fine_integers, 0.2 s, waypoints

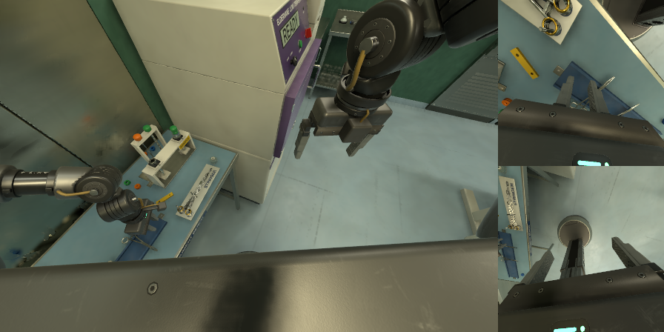R 341 -185 1337, 0 0 -100, 0 -100 0, 110. L 309 354 967, 1 2 -100, -100 0 -1, 28. Camera 121 -4 1624, 55 -3 -83, -6 -100 0
34064,-18451,133676,-31384,12,-2,11000,30943,35430,96656,-22090,22038,93,2778

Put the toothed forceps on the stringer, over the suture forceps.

33994,-18407,133705,-31392,251,-18,11000,26575,39109,95342,-18250,25533,-42,2778
